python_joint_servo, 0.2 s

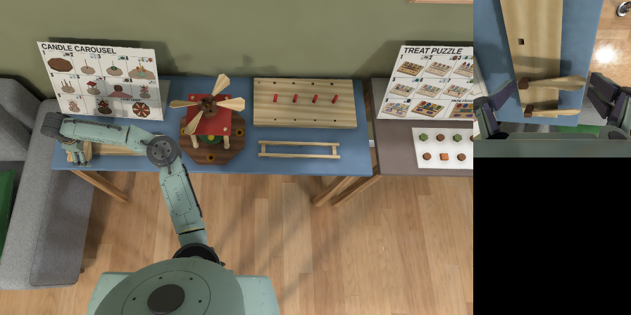R joints -14 97 -91 68 93 -91 -8, 661 475 38, 7 0 -100, -100 0 -7, 120. Torso joints 572. Base. Camera 215 -109 1236, 33 1 -94, 2 -100 0
arm.servo_j([-0.251, 1.688, -1.596, 1.192, 1.619, -1.586, -0.133])
arm.gripper.move(0.120)
torso.move(0.572)
base.move(0.000, 0.000, 0.000)

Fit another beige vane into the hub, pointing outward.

arm.servo_j([-0.244, 1.684, -1.594, 1.199, 1.616, -1.577, -0.132])
arm.gripper.move(0.097)
